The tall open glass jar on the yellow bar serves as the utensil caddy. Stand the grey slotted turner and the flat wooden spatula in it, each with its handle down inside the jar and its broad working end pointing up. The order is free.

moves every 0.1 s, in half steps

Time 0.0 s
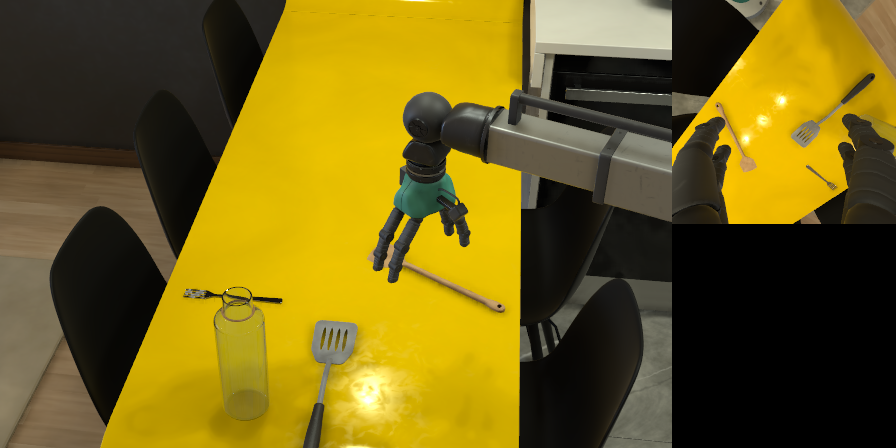C537 R532760579500600500420500441126t518426647i518574647m482574647r482426647e553699567

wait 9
Rt500501500i500499500m500499500r500501500
R493500499501504502500t500509500i500491500m500491500r500509500
R486500497500508504500t500512500i500488500m500488500r500512500
R478500494501514508500t500511500i500489500m500489500r500511500
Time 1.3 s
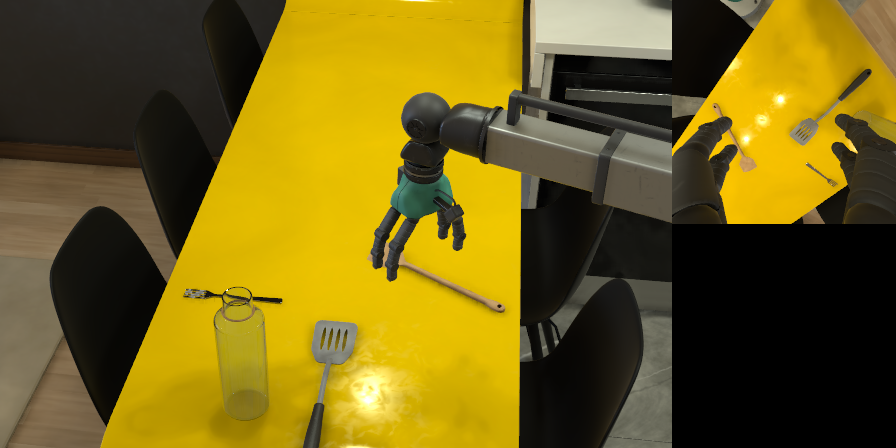C537 R529760579498600500417498444111t518436647i518564647m482564647r482436647e553699566

R471500492502518510500t500508499i500490499m500490499r500510499
R462498491501524513500t500506500i500489500m500489500r500511500
R456498492500528515500t500505500i500489500m500489500r500511500
R455496490500528517500t500506500i500488500m500488500r500512500
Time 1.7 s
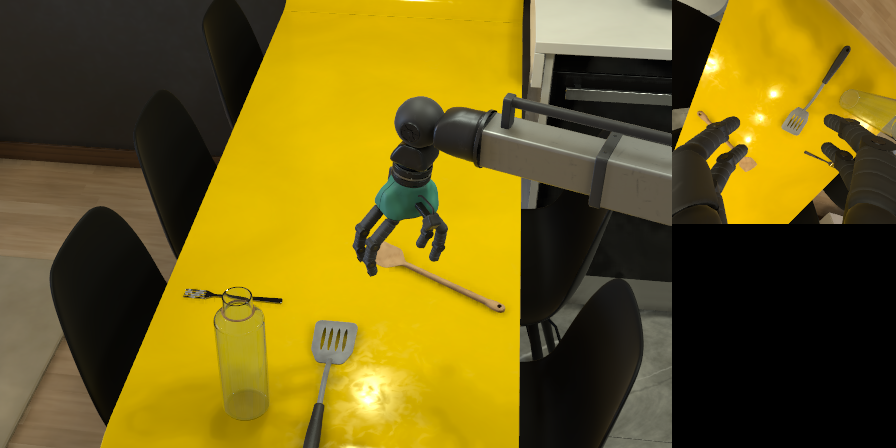C537 R520760577488599502409489461091t518444647i518551647m482551647r482449647e551699564

R457496489502528516500t500507500i500489497m500489497r500511497
R458494491501530514500t500508500i500489492m500489492r500511492
R456494492500530517500t500508500i500488486m500488486r500512486
R458492491500528517500t500509497i500488487m500488487r500512487
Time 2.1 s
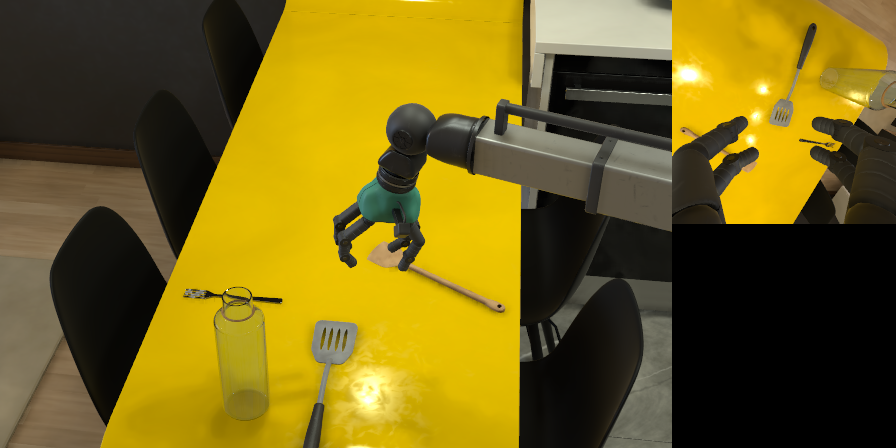C537 R510759575477597507404478482066t518454647i518535637m482535637r482465637e548699560

R460492490500528517500t500509493i500489491m500489491r500511491
R458490493500528517500t500509490i500490496m500490496r500510496
R458490493500528515500t500512487
R465490493499524513500t500511490
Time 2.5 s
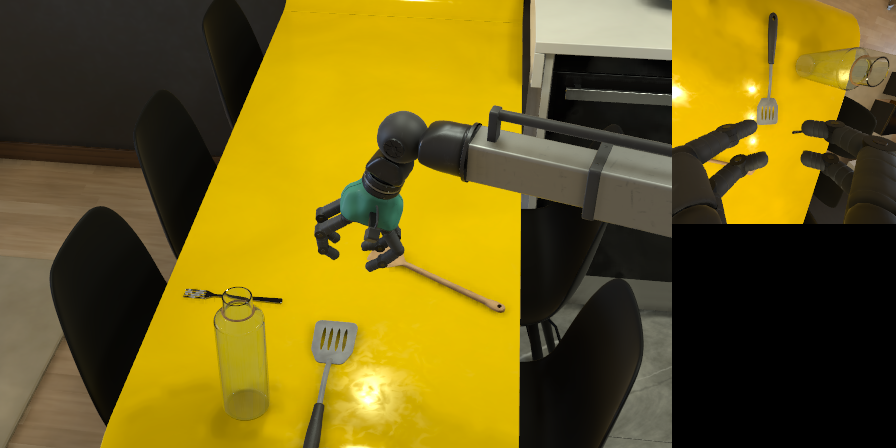C537 R501757573468594512406467503041t518468634i518525631m482525631r482475631e545699555

R472492494499520513500t500509494i500498500m500498500r500502500
R480494497500514511500t500506498
R486496497500510506500t500505500
R490496497500508504500t500497502i500496499m500496499r500504499
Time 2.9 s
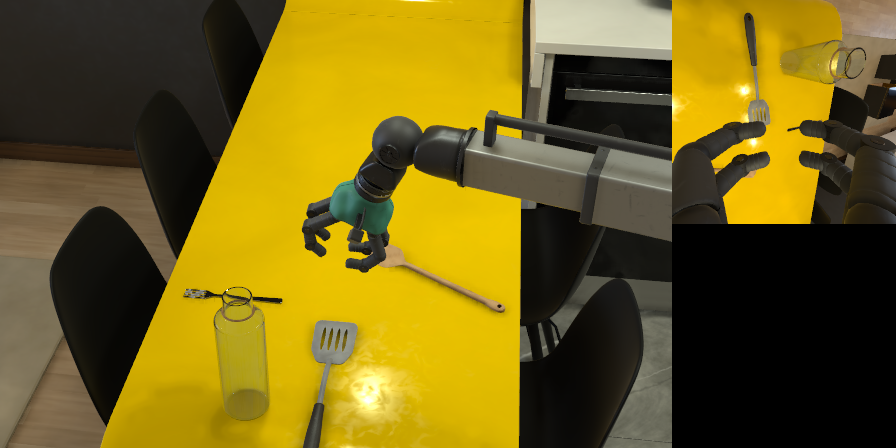C537 R497755572463591516409461513032t518476631i518523631m482523631r482477631e543699552

R495498498t500502500i500499500m500499500r500501500
hold
hold
Ri500501500m500501500r500499500
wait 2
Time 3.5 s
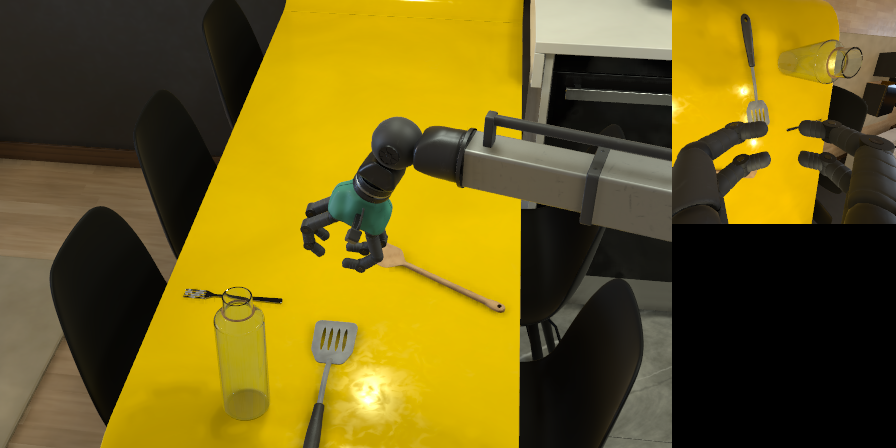C537 R496755572462591516409460513029t518477631i518523630m482523630r482477630e543699552

R500504500
R500514500e500514500
R500526500e500526500
R500534500e500534500
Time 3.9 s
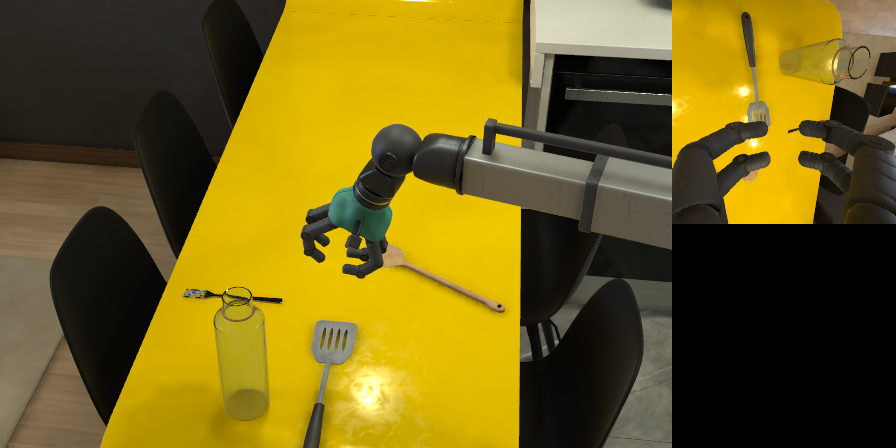C537 R496759572462591516409460513029t518477631i518523630m482523630r482477630e543702552

R500542500e498538501
R500552500e494542502
R500558500e493544503
R500556500e494542502
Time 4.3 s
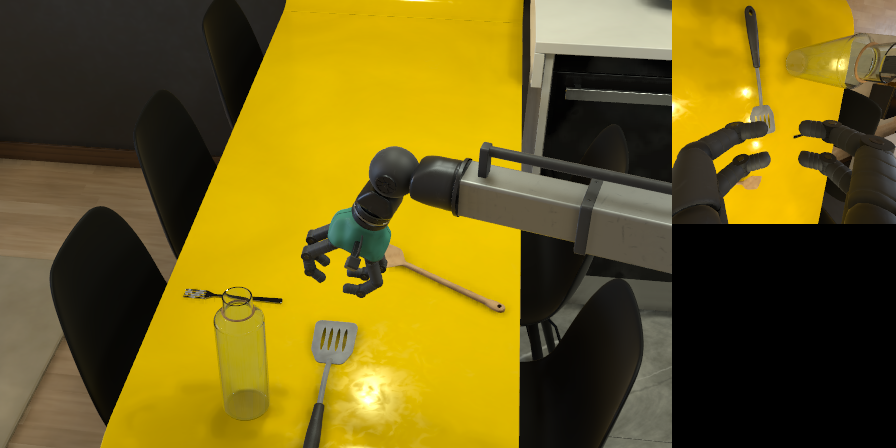C537 R497769572464592515409462514029t518477631i518523630m482523630r482477630e542711552

R500552500e498542501
R500554500e498542501
R498554501e498542501
R498554501e498544501
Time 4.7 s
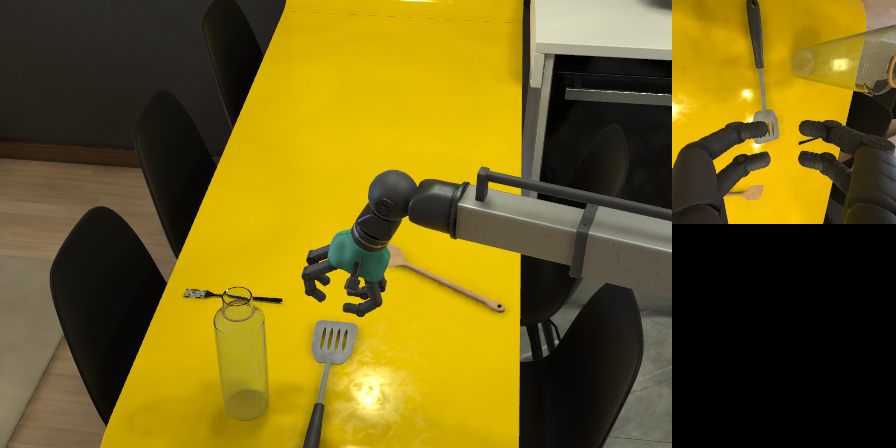C537 R496779572464592515409462514029t518477631i518523630m482523630r482477630e542722552

R500552500e500542500
R500552500e502542499
R500554500e498542501
R500554500e500542500
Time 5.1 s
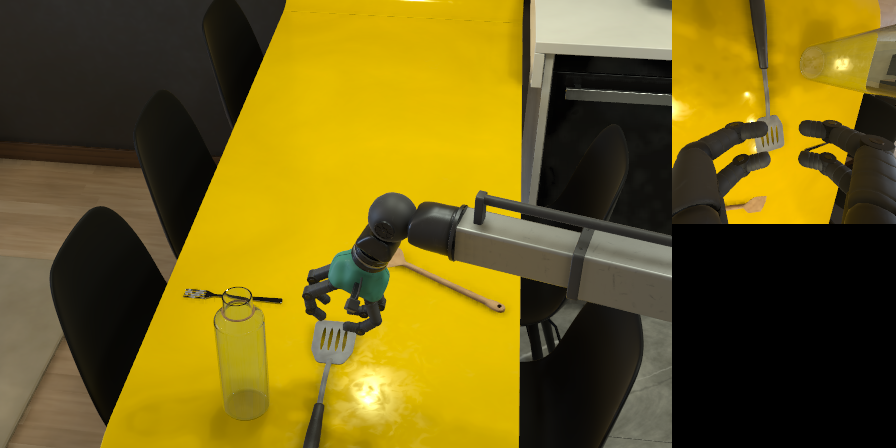C537 R496789572464592515409462514029t518477631i518523630m482523630r482477630e542731552

R500552500e500542500
R500552500e500542500
R500552500e500542500
R500552500e500542500
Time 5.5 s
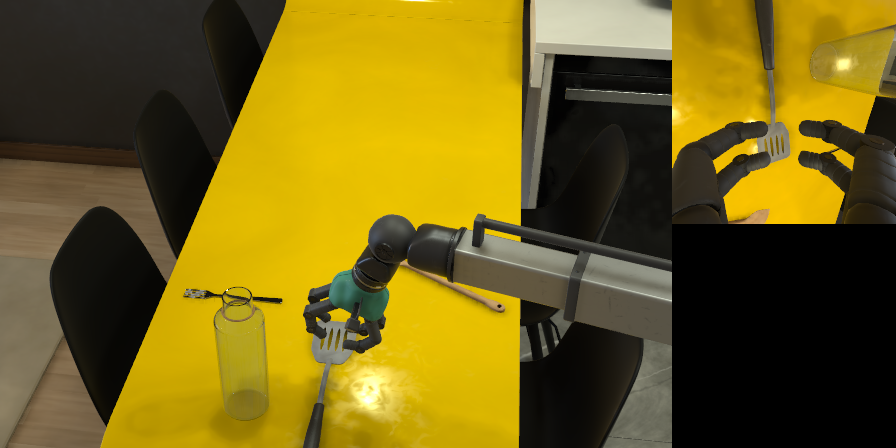C537 R496799572464592515409462514029t518477631i518523630m482523630r482477630e542741552

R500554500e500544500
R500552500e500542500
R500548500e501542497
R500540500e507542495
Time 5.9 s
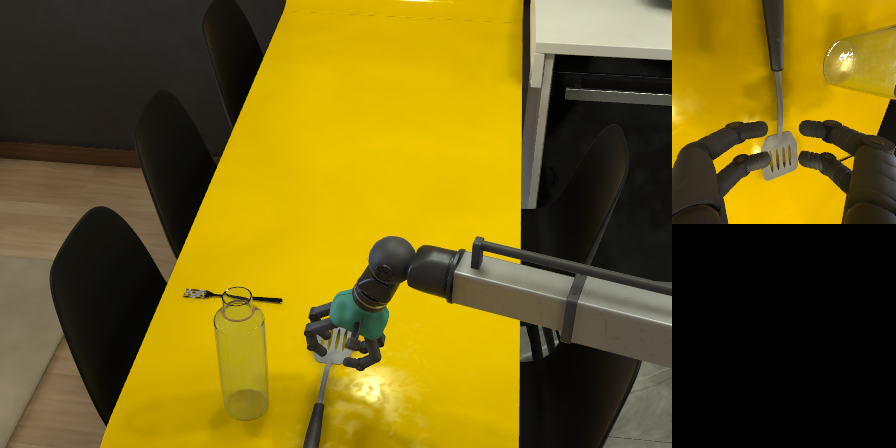C537 R496809572463592516409461514029t518477631i518523630m482523630r482477630e542751552

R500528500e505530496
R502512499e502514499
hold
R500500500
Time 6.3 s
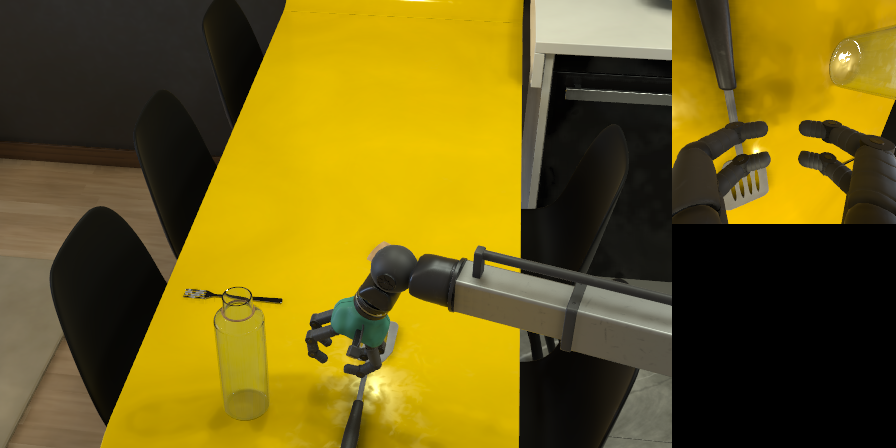C537 R497812572462591516409460513029t518477631i518523630m482523630r482477630e543756552

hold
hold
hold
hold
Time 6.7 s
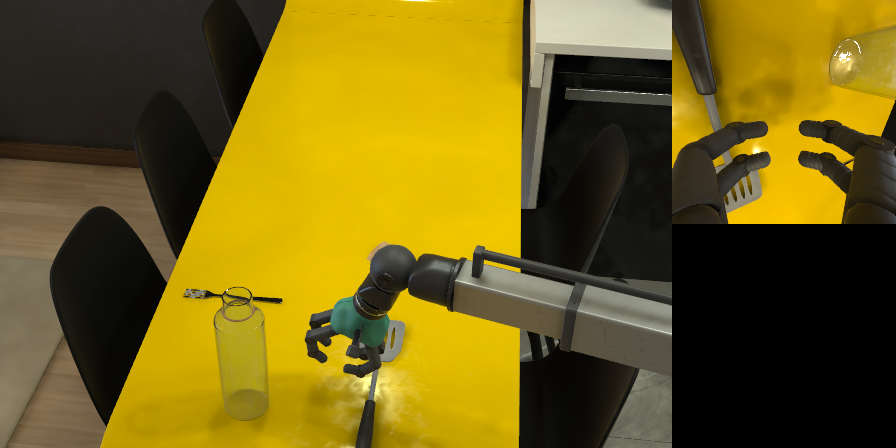C537 R496812572463591516409460513029t518477631i518523630m482523630r482477630e542755552

R504504500497500497500
R510506503493500494500
R516510507490498491500
R521514509486498486500
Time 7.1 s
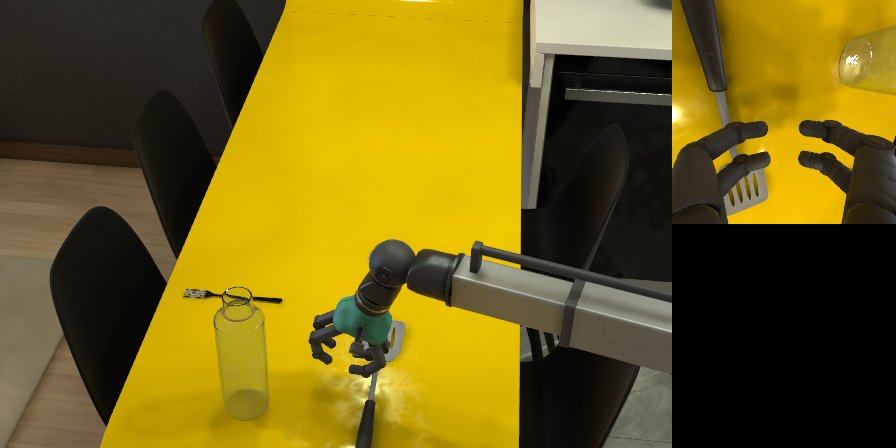C537 R499813572468594510407466515029t518477631i518523630m482523630r482477630e542755555

R525516509482498481500
R530514510478496478500
R532510511478496477500
R530506512478496477500
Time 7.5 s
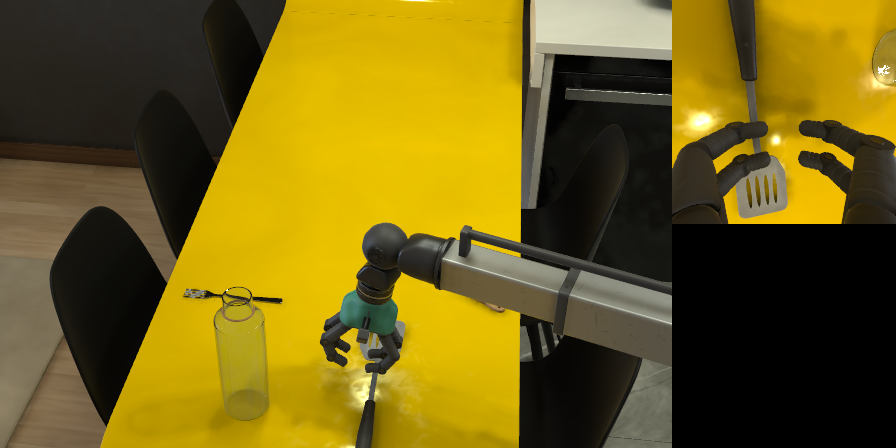C537 R506816574484598494403485516030t518477631i518523630m482523630r482477630e539756565

R525502509481496480500
R522500506485498484500
R517498506489498487500
R512498504490498491500
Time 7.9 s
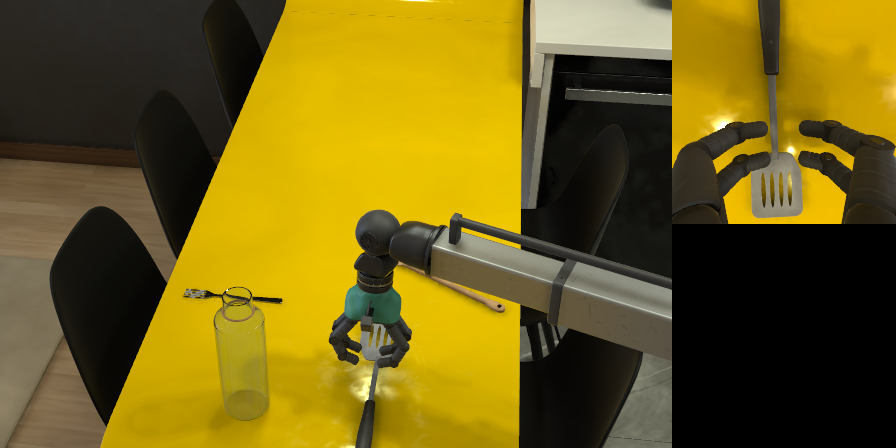C537 R511816576495598483401498515030t518477631i518523630m482523630r482477630e536756573

R507498501493500494500
R504498500
R503498501499500498500
hold
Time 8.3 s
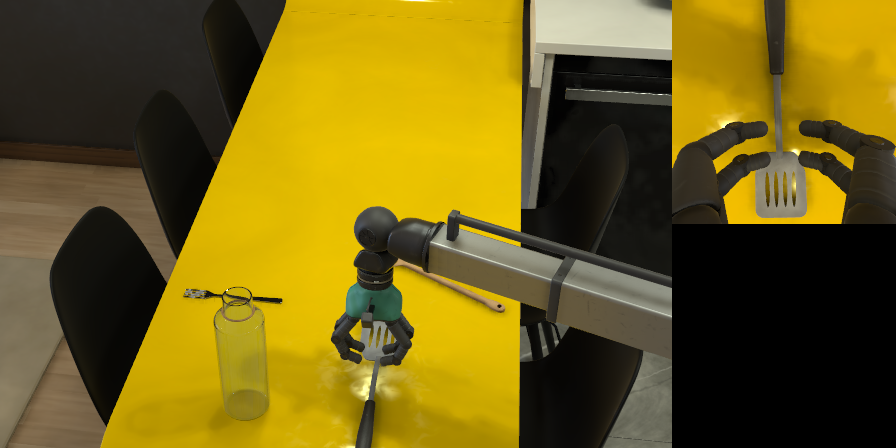C537 R512816576497598481401500515030t518477631i518523630m482523630r482477630e536755575

hold
hold
R504500500
R511500500
R512500502
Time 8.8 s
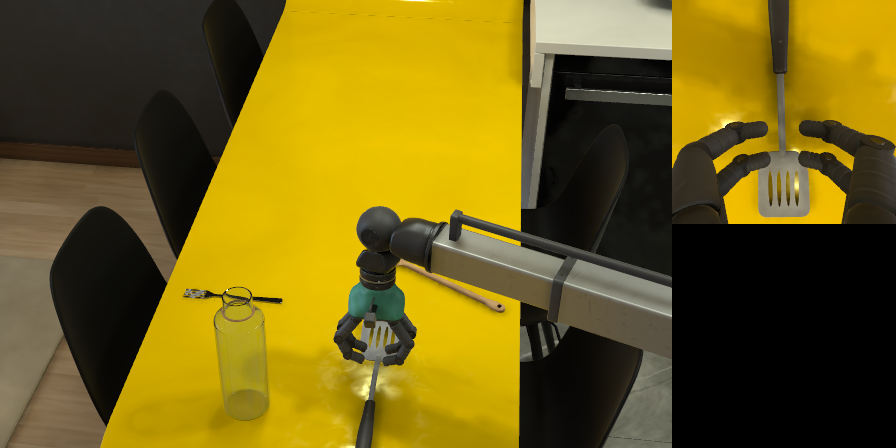C537 R514816576497598481401500515030t518477631i518523630m482523630r482477630e537756575

R507500501
hold
hold
hold
R500504500
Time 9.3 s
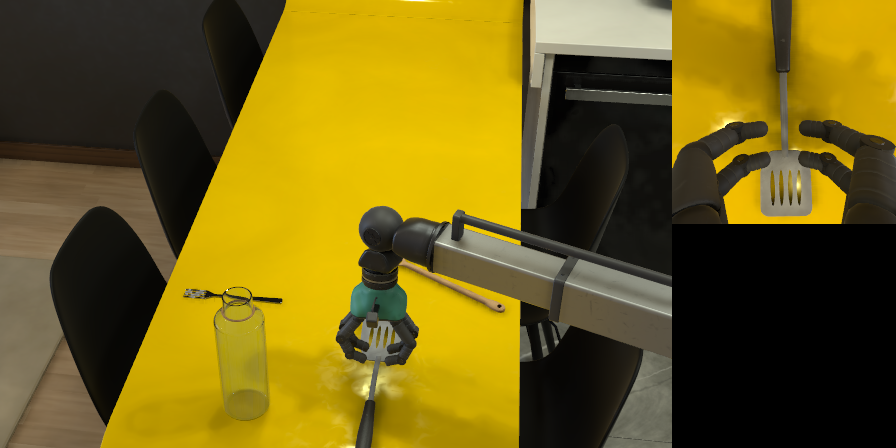C537 R514816576497598481401500515030t518477631i518523630m482523630r482477630e538756575

R500518500e500518500
R500532500e500532500
R500538500e500536500
R500530500e500530500
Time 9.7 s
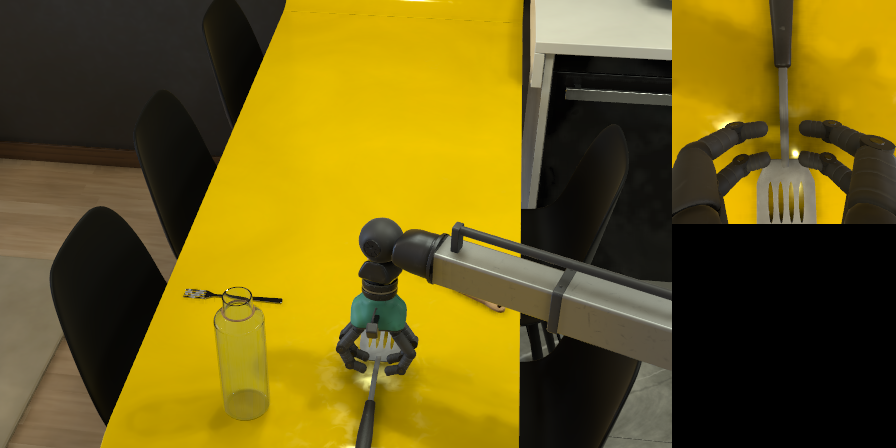C537 R514823576497598481401500515030t518477631i518523630m482523630r482477630e538761575

hold
hold
hold
hold
R500502500
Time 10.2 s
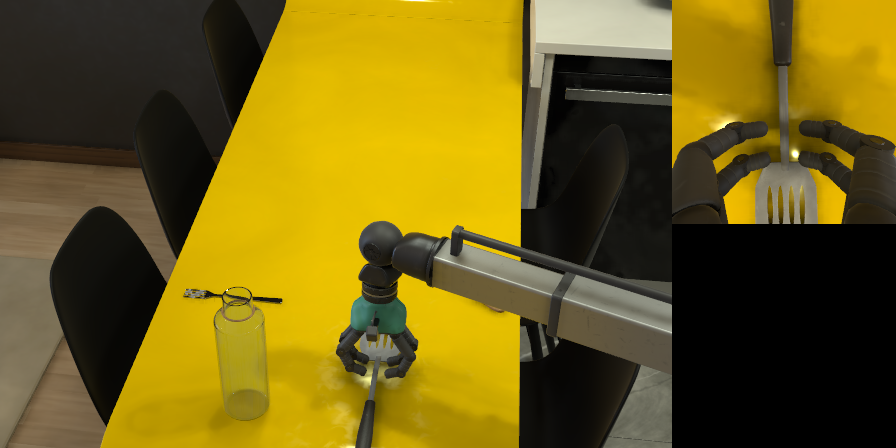C537 R514823576497598481401500515030t518477631i518523630m482523630r482477630e538763575

R500504500
R500506500
R500508500
R500508500
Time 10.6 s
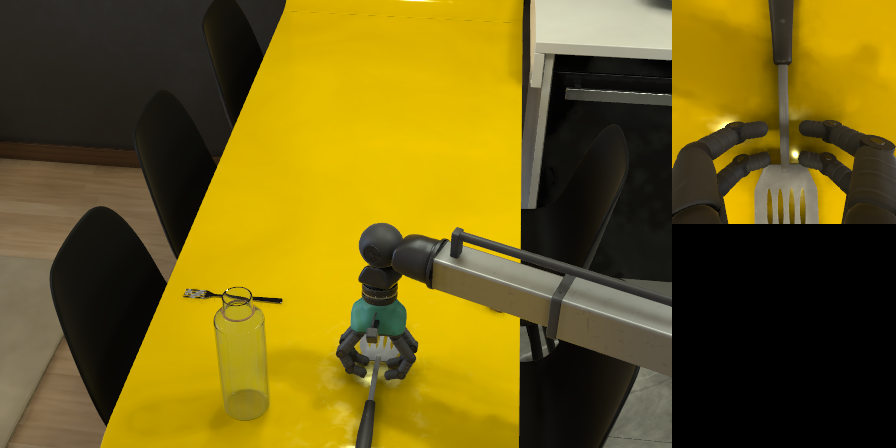C537 R514825576497598481401500515030t518477631i518523630m482523630r482477630e538764575

R500508500
R500498500e500498500
Rm500500502r500499502
Rm500501502r500499502
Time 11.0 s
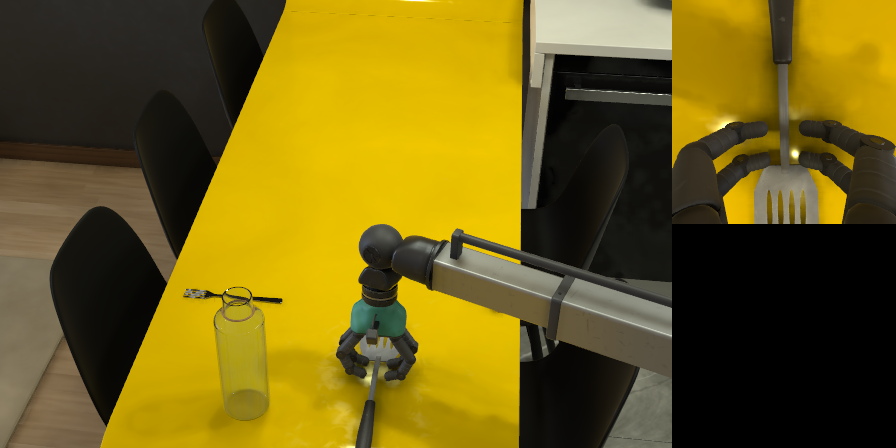C537 R514825576497598481401500515030t518477631i518523630m482523630r482477630e538764575

R500500500m500500501
hold
Rt500505500i500495500m500495500r500505500
hold
Rm500495500r500505500
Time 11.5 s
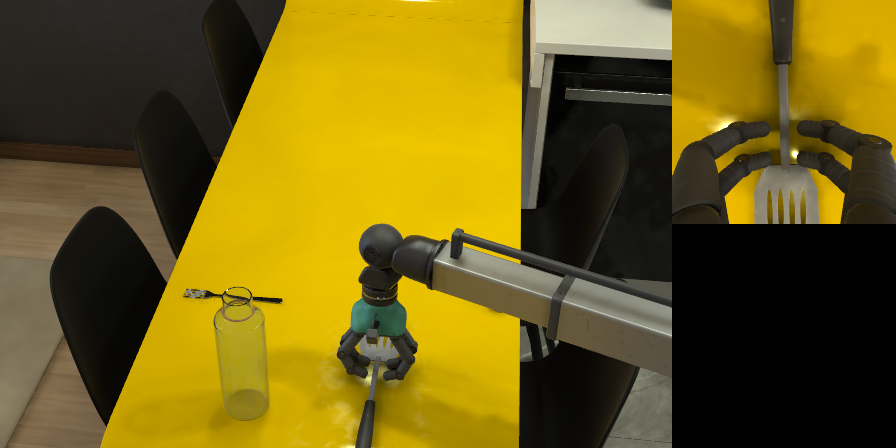C537 R514825576497598481401500515023t518481631i518520630m482520630r482480630e538764575

Rt500503500i500495500m500495500r500505500
Ri500495500m500495500r500505500
Rt500502500i500495500m500495500r500505500
Rt500503500i500495500m500495500r500505500
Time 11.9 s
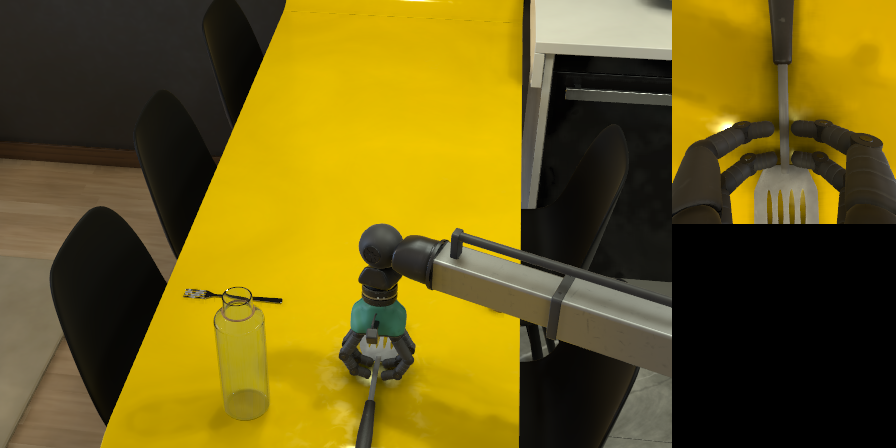C537 R514825576497598481401500515015t518483631i518514630m482514630r482485630e538764575

Rt500504500i500495500m500495500r500505500
Rt500504500i500495500m500495500r500505500
Rt500504500i500495500m500495500r500502500
Rt500504500i500501500m500501500r500500499
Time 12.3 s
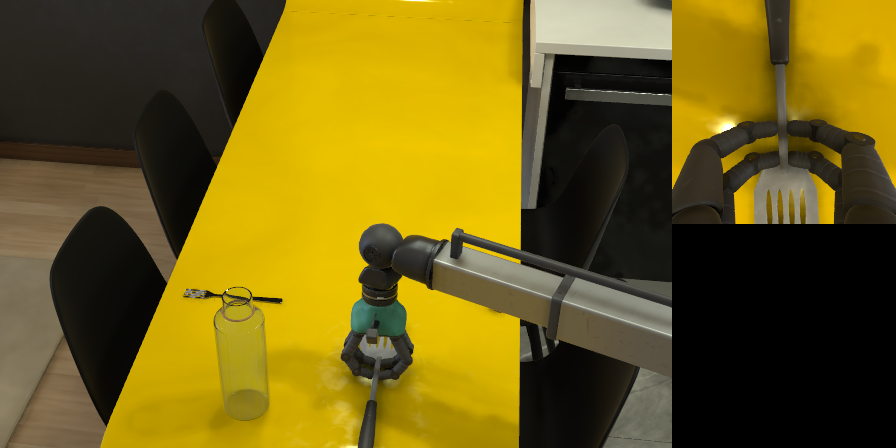C537 R514825576497598481401500515006t518488631i518510631m482510631r482489631e538764575

Rt500500499i500498499m500498499r500503499
Rt500502498i500495497m500495497r500506497
Rt500503497i500490495m500491495r500509496
Rt500504497i500491495m500491495r500509495
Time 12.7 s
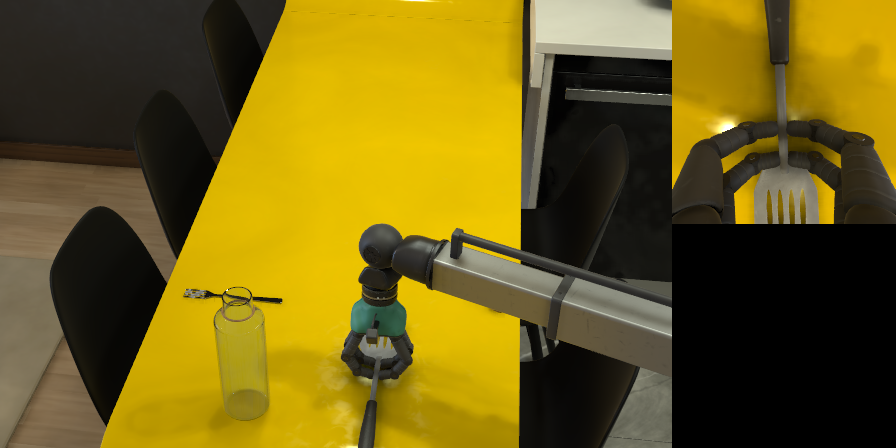C537 R514825576497598481401500515005t518488630i518509630m482510630r482489631e538764575

hold
Ri500493496
hold
hold
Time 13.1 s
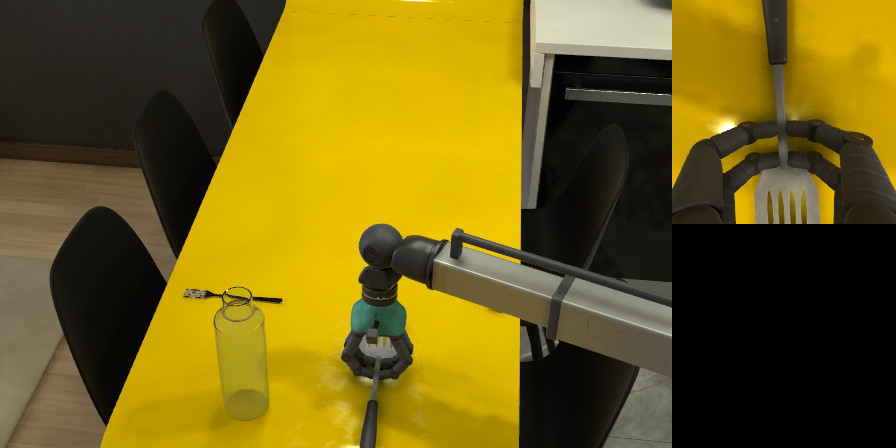C537 R514825576497598481401500515004t518488630i518509630m482510630r482489630e538764575

hold
R500494500
R500484500e500484500
R500474500e500474500
R500466500e500466500
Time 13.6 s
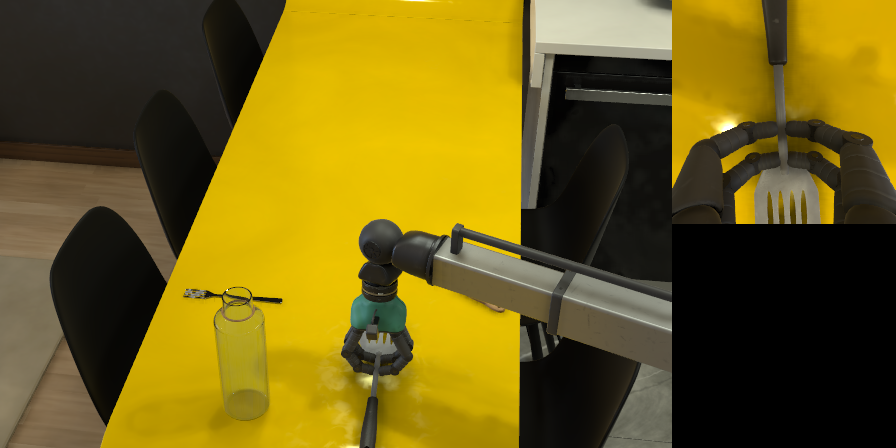C537 R514822576497598481401500515004t518488630i518509630m482510630r482489630e538761575

R500458500e501460502
R500450500e501456502
R500444500e500456506
R500442500e500456506
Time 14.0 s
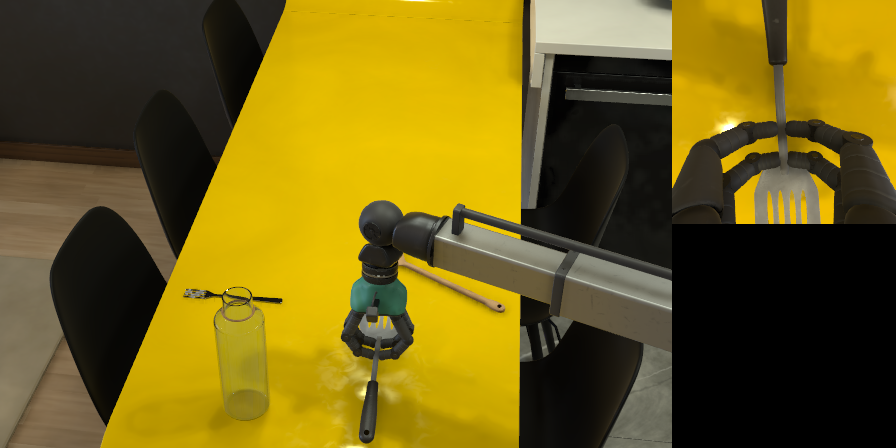C537 R514812576497598480401500515004t518488630i518509630m482510630r482489630e538752576

R500442500e501458504
R500444500e501458502
R500446500e500458500
R500442500e501458502
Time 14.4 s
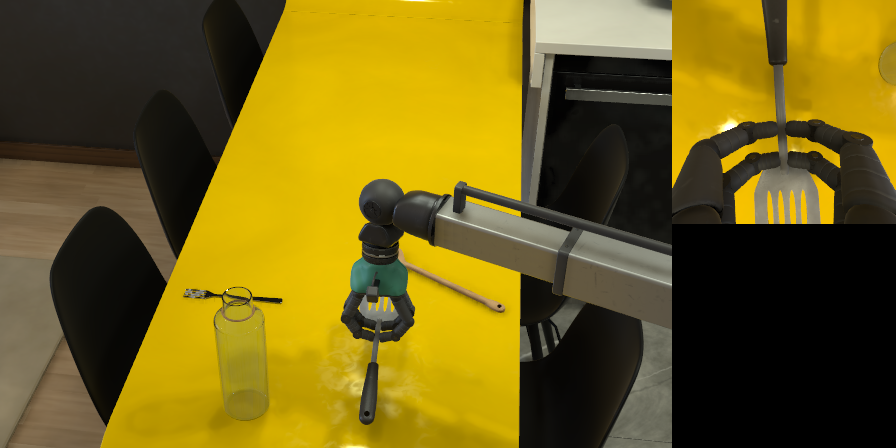C537 R514802576497598480401500515004t518488630i518509630m482510630r482489630e538742576

R500442500e501458502
R500444500e501458502
R500444500e500458500
R500444500e500456500
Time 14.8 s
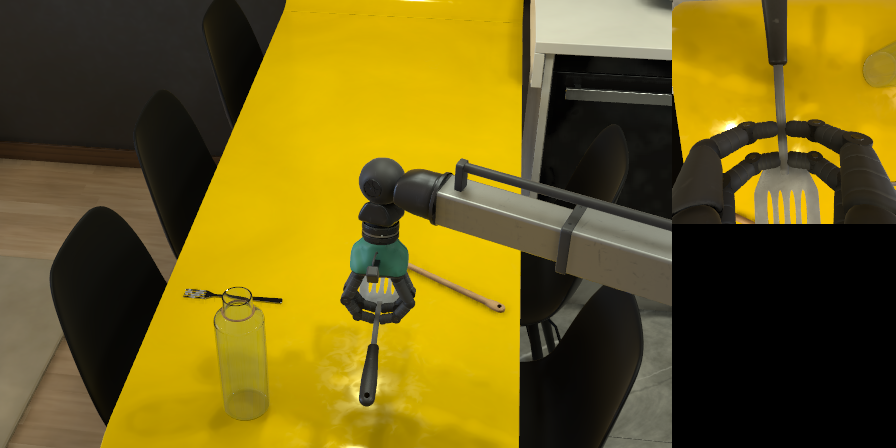C537 R514792576497598480401500515004t518488630i518509630m482510630r482489630e538732576

R500444500e501458502
R500444500e500458500
R500446500e500458500
R500444500e501458502
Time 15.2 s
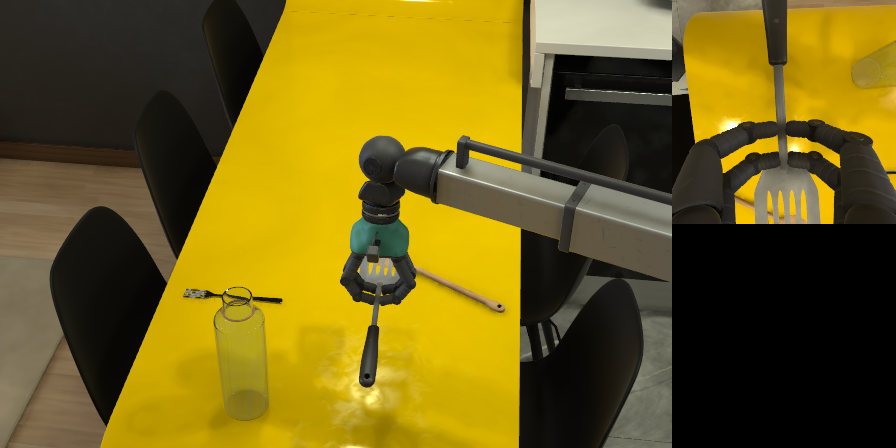C537 R514782576497598480401500515004t518488630i518509630m482510630r482489630e538722576

R500442500e501458502
R500444500e501456502
R500446500e500458500
R500444500e500458500
